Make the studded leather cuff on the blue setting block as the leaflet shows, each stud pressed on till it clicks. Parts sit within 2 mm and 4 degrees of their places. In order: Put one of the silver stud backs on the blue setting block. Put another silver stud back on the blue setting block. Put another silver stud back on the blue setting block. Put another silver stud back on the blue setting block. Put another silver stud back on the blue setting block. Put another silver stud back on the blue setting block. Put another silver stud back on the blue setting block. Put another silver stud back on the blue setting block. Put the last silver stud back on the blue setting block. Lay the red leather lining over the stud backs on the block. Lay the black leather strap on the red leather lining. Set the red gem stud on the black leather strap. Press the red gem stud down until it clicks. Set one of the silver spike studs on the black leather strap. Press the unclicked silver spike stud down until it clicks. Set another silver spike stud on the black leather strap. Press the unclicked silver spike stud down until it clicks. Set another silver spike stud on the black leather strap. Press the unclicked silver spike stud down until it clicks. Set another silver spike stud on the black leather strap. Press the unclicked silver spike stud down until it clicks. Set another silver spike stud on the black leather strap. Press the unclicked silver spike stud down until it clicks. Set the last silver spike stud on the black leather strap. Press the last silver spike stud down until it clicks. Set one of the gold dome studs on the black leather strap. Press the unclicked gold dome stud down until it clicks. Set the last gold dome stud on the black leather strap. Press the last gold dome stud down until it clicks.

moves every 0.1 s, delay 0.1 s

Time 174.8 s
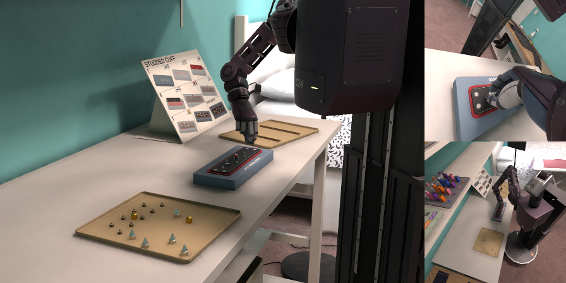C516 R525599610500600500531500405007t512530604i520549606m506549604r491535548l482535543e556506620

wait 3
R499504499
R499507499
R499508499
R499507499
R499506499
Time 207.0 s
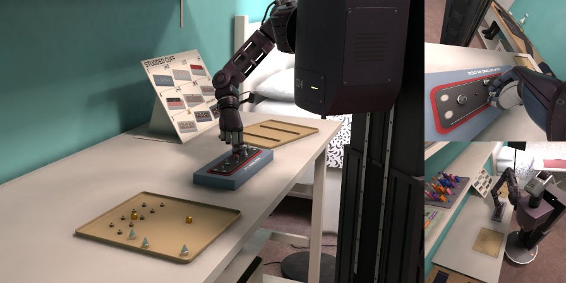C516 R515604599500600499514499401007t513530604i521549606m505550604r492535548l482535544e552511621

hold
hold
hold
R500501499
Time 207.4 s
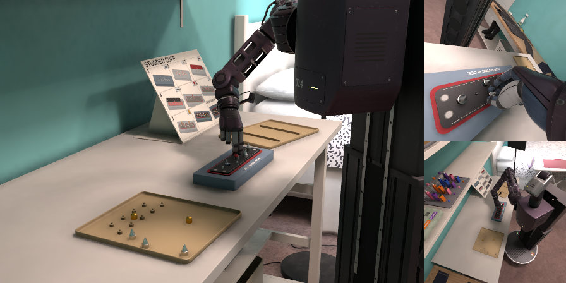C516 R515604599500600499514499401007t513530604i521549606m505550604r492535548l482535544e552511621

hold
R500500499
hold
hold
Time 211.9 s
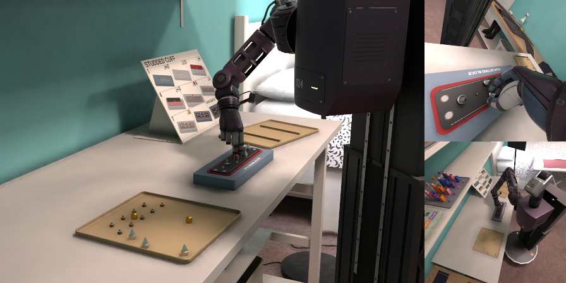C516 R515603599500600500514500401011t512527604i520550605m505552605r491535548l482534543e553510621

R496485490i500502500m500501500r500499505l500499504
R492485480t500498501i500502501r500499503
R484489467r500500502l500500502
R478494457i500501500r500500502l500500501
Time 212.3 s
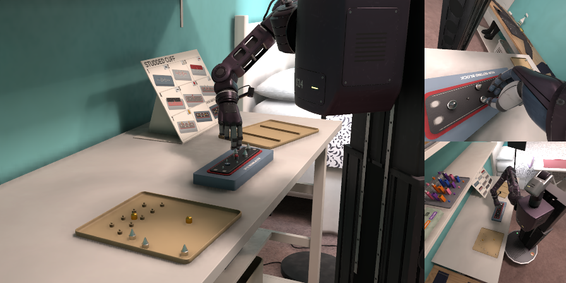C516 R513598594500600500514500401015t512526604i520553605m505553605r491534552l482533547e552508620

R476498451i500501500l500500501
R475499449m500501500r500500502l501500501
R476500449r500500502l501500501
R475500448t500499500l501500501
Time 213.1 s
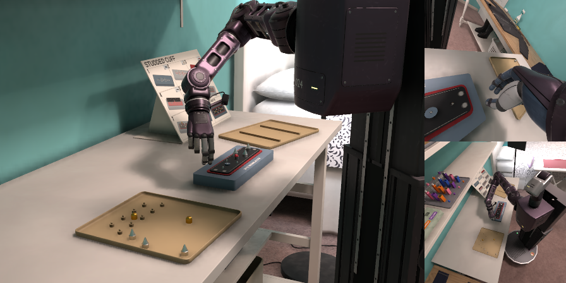C516 R492597553501600501514500401017t512524605i520554605m505554605r491534555l482533550e519518617

R476500449
R476500449m500501500
R476500449e456515470
R476499449t500499500e457511466
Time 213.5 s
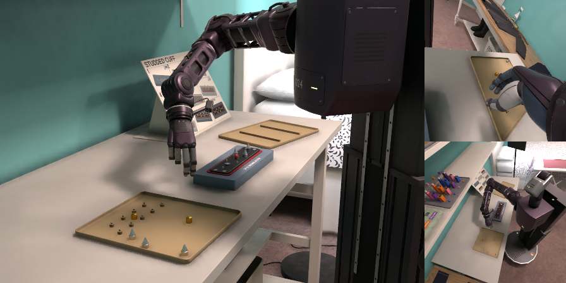C516 R482597532501600500514500401018t512524605i520555605m505555605r491534555l482533550e500526606

R476499449
R476500449500500501500i500501500
R476500449
R477500450m500501500
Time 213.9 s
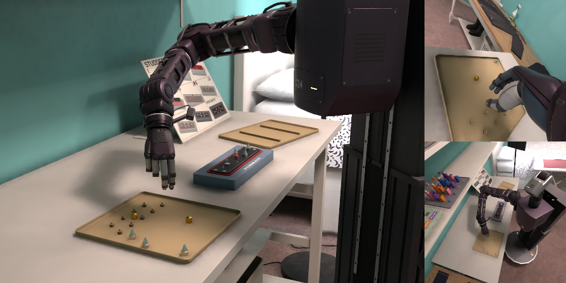C516 R472597514501600501514501401019t512523605i520555605m505555605r491534555l482533550e487529594

R477502450
R478505453
R482510461
R488516473
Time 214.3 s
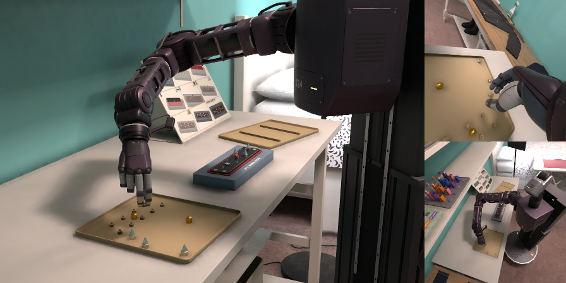C516 R461599491501600501514501401020t512523605i520556605m505556605r491534555l482533550e474535572

R493518485
R497515494
R499509498e499502495
hold
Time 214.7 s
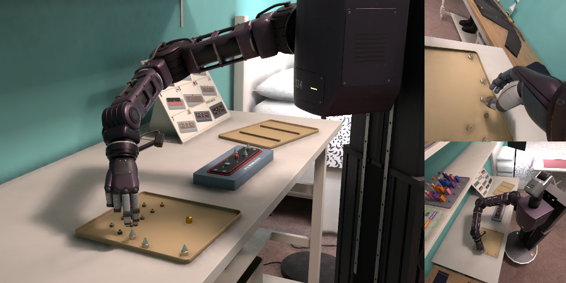C516 R458605486500600500514500401020t512523605i520556605m505556605r491534555l482533550e474538566

hold
hold
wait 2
R502499500
hold
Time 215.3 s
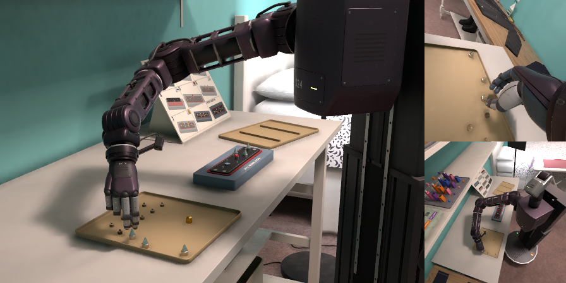C516 R458606486500600500514500401020t512523605i520556605m505556605r491534555l482533550e473538566

R502499500
hold
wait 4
R501504499
R501508499
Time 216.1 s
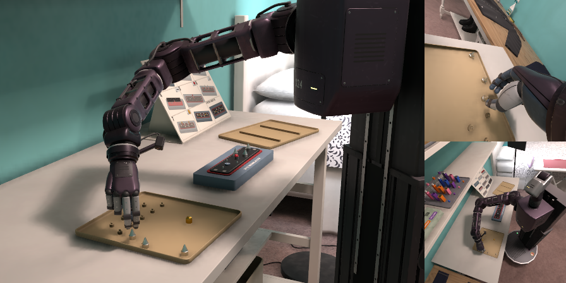C516 R458605486500600500514500401020t512523605i520556605m505556605r491534555l482533550e473538566

R501511499
R501513499
R501512500
R501510500
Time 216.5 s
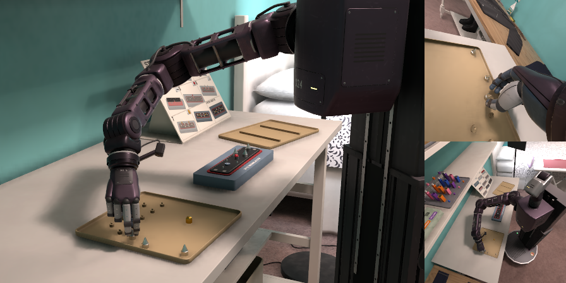C516 R458610485500600500514500401020t512523605i520556605m505556605r491534555l482533550e474541565

R501506499
R501502499
hold
Rt500506500i500494500m500495500
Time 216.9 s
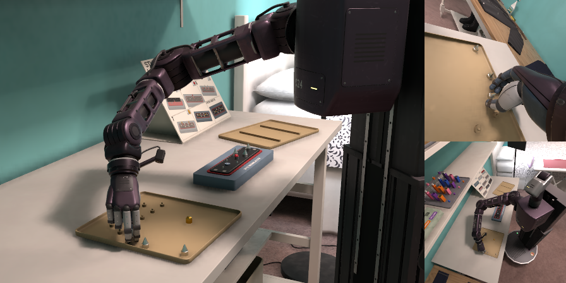C516 R458613486500600500514500401020t512523605i520556605m505556605r491534555l482533550e474542565

hold
Rt500507500i500494500m500495500
Rt500507499i500496500m500495500
Rt501508498i499497499m500498499
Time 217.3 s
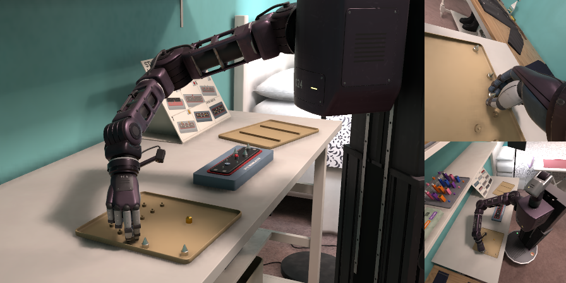C516 R458612486500600501514501401012t512526606i520550606m505551605r491534555l482533550e474542565

Rt501512496i499495498m500496498r500500497l501500498
Rt501504499i500499500m500498500r500500501l501500500
Rt501505499i500497500m500498500r500500501
Rt501509498i499495499m500496499r500500499l500500499
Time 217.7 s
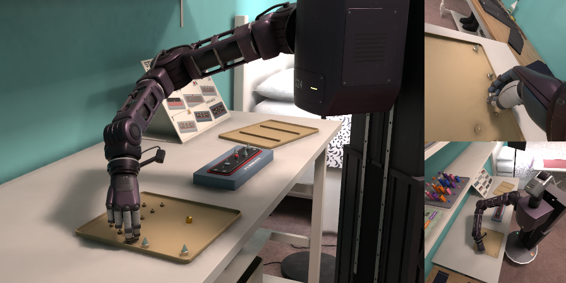C516 R458613486500600500514500401008t512528605i520548606m505549606r492534555l483533549e474542565

Rm500496498l500500498
hold
Rt500507498i499496499m500497499r500500498l500500498
R501497500t500505498i499497499m500498499r500500498
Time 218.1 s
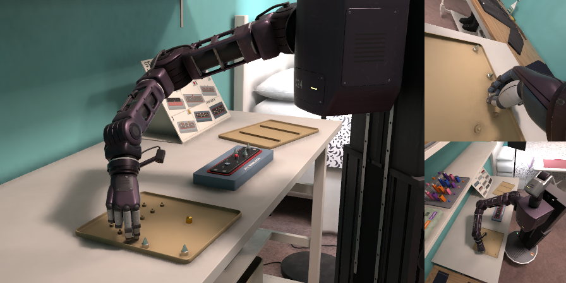C516 R458613486500600500514500401007t512529605i520548606m505549605r492534553l482533547e474542565

R501491500t500504499i499498499r500501498l500501499
R501479501t500503499i500499499m500499499r500501500l500501500
R503466503t501505499i500497499m500498499r500500501l500500501
R508462512t501509498i499496499m500497499
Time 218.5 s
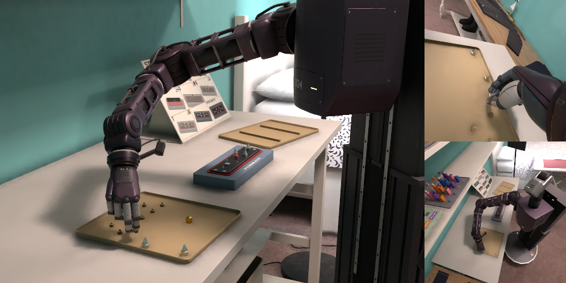C516 R459605486500600500514500401008t512528605i520548606m505549605r492534552l482534547e474538567

R515465524t501510497i499495498m500496498r500500499l500500499e506477532
R521475535r500500498e513482540
R526487542t501508498m500496499l501501498e519487543
R528495546500500499500r500501498e525491545
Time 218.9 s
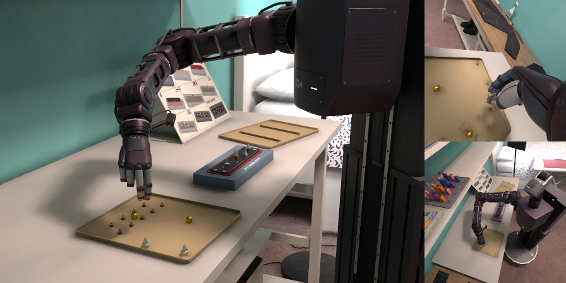C516 R466594500499600500514500401007t512529605i520548605m506549605r492534551l482534546e479530583

R529499547e529491544
R529500547t501509497i499496499m499496498l500500499
R529500547t501508497
R529501548t501507498i499497499m499497499
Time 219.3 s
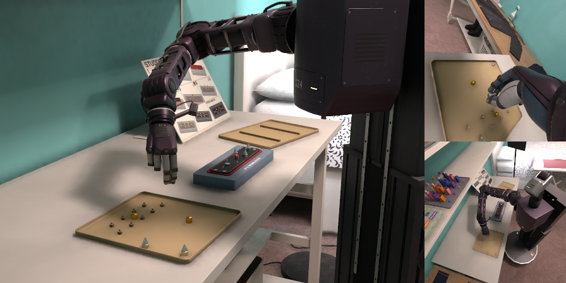C516 R478593519499600500514500401007t513529605i520548605m505549605r492535549l482534544e492527600

R529501548i499496499m500497499l500500501
R529501547t501508498m500496499
R529501547t501509497i499495498m500496498
R528500547t500508498l500500499
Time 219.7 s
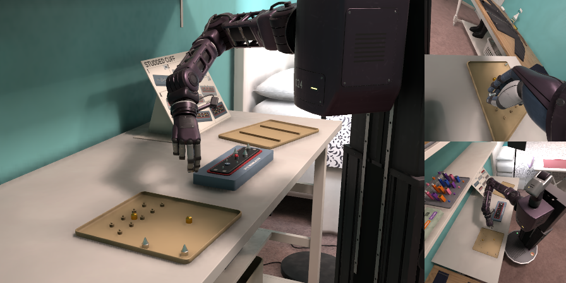C516 R490594539500600500514500401007t513529605i520548606m505549605r492535549l482534545e512521614

R528500547t500507498i499496498
R528501547t500508498i499496499
R528500547t501509497e551482510
R528500547r500500499e553484507
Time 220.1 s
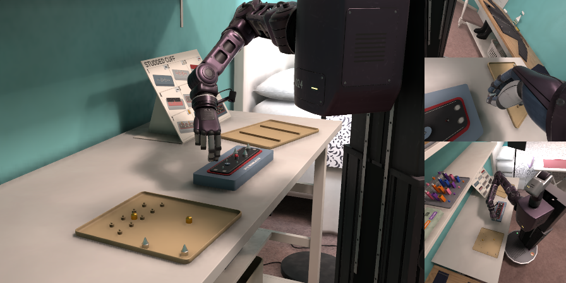C516 R500594557500600500514500401007t513529605i520548605m505549605r492535549l482534544e528514620

R527501546
R526503545t500508498
R523507540
R518510530
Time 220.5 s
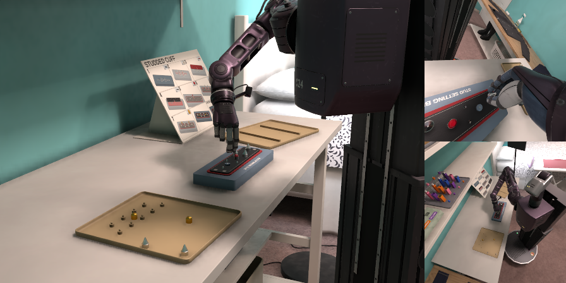C516 R513595578500600500514500401006t513529605i520548606m505549605r492535548l482534544e552508621

R510512517
R504510507
R500505502t500507498m500497499
Rt500506498r500500501l500500501
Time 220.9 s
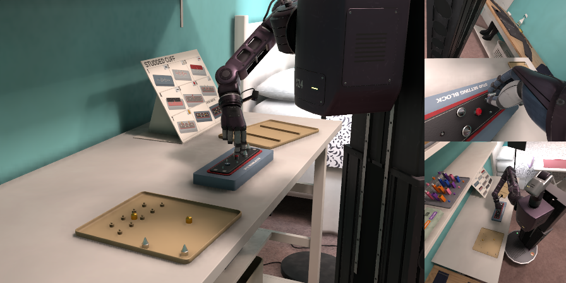C516 R516599583500600500514500401007t513529605i520548606m505549605r492535548l482534544e553508620

hold
Ri499497499
Rr500500501l501500501
Rt500507498i499496498
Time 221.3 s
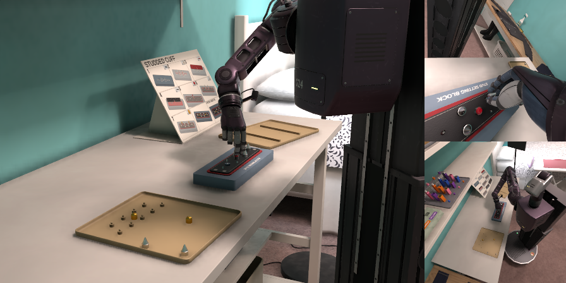C516 R516599583500600500514500401007t512529605i520548606m505549605r492535549l482534545e553508620

R499500498t500508498m500496498
R498500497r500500499l500500499
Rt500509498
R499500499
